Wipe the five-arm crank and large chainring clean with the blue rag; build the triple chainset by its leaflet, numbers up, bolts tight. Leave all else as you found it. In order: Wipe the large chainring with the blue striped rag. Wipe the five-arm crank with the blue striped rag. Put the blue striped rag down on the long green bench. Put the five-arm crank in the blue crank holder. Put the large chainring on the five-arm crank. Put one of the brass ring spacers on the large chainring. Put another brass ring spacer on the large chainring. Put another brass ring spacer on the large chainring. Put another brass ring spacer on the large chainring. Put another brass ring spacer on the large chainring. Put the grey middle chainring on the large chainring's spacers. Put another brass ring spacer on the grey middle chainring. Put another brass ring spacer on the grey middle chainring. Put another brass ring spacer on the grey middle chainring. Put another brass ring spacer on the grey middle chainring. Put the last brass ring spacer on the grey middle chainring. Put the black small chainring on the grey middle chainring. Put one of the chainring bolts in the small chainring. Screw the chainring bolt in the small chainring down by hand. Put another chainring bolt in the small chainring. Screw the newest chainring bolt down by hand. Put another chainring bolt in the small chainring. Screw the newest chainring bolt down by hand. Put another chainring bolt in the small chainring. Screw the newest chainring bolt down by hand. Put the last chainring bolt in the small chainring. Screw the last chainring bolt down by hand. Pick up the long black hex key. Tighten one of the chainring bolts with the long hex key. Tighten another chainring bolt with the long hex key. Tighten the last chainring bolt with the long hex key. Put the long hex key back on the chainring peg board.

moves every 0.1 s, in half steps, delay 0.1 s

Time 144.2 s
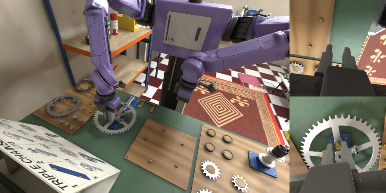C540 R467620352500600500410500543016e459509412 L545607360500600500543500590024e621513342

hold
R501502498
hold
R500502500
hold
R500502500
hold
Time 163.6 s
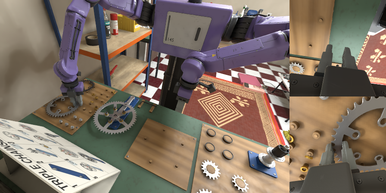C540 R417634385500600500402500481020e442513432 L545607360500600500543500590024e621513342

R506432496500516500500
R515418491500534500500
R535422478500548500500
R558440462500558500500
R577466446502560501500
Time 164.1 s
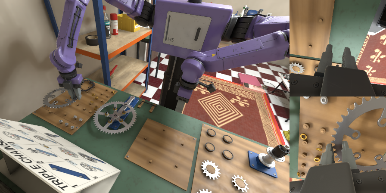C540 R419620383500600500400500501020e445503434 L545607360500600500543500590024e621513342

R588484437502562501500
R591496434500562500500e545496445
R593500435500562500500e545500450
R592500437498562499500
R592500437500562500500
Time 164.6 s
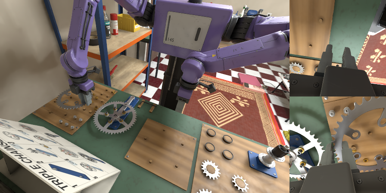C540 R438616370500600501412500547020e458497421 L545607360500600500543500591024e621513342

R592500437500562500500
R590500436500562500500
R590500436500562500500
R590502436500562500500
R592502437500562500500
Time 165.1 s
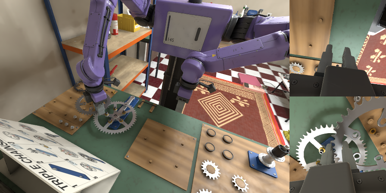C540 R457616357500600501442500582020e474498409 L545607360500600500543500590024e621513342

R589502438499560502500
R580504445499552502500
R564508456500542500500
R540508472498526499500
hold
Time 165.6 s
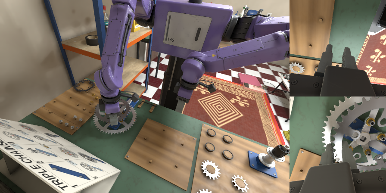C540 R474617345500600501479499598020e490502401 L545607360500600500543500590024e621513342

hold
hold
hold
hold
R502504496
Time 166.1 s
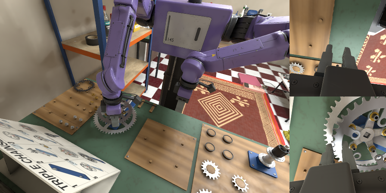C540 R475618344500600500482500598020e491503400 L545607360500600500543500590024e621513342

R502510496
R502514496501498503500
R501516498
R501516498
R503516499
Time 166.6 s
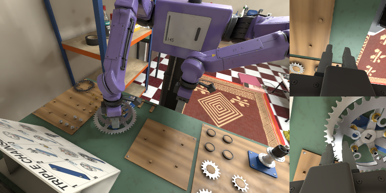C540 R475620344500600500481500598020e492504399 L545607360500600500543500590024e621513342

R503516499
R501514498
R501514498
R501514498
R503516499
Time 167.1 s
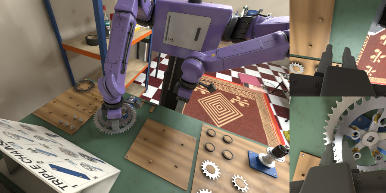C540 R475623344499600500481500598020e492506399 L545607360500600500543500590024e621513342

R503516499
R503512499
hold
hold
hold
R503502499500500500512
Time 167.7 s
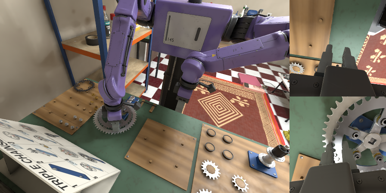C540 R475625344499600500481500598020e492508398 L545607360500600500543500590024e621513342

hold
hold
R501502498
R499494502
R493476510
R482464527500494500500
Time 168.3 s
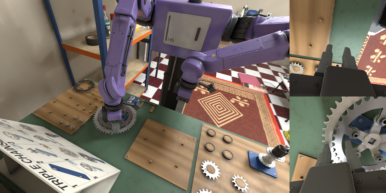C540 R474625344499600500481500598032e491508398 L545607360500600500543500590024e621513342

R460468557500482500500
R440482585500466500497
R424494607502456501500
R418500615502452501500
R417502619502452501500
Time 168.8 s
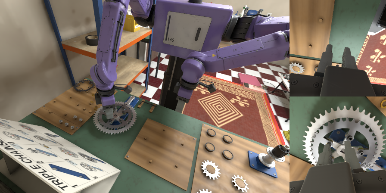C540 R463619360499600499462500592029e484498405 L545607360500600500543500590024e621513342

R419502620503450499500
R419502620502450501500e392480585
R420502622502450501500e396486591
R418502622502450501500e402490597
R419504620502450501500
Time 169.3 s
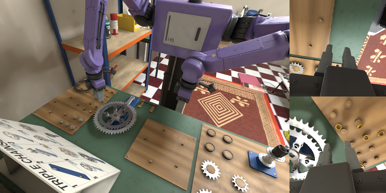C540 R445619386499600499431500572029e466491419 L545607360500600500543500590024e621513342

R420508616502452501500
R431522601502456501500
R453544569502466501500
R475556537502476501500
R493544512
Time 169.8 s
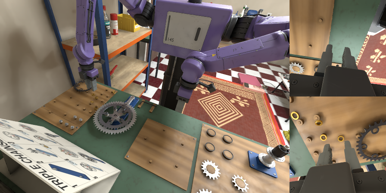C540 R431624407500600500411500546029e452491436 L545607361500600500543500590024e621513342

hold
hold
R503500499
hold
R501506498
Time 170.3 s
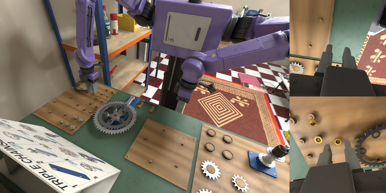C540 R430628408500600500410500543029e450495435 L545607360500600500543500591024e621513342

R501518498500498500500
R503528499
R503532499
R503530499
R503524499
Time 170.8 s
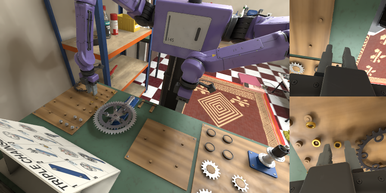C540 R430632408500600500409500542029e449498433 L545607360500600500543500590024e621513342

R503518499
hold
R503504499500500500471
hold
hold
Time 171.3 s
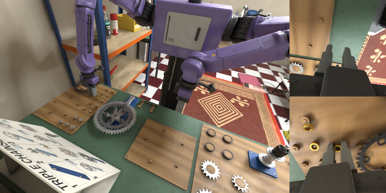C540 R430635408500600500409500542016e448500431 L545607360500600500543500590024e621513342

hold
R505492498
R505470498
R509444495
R520420484
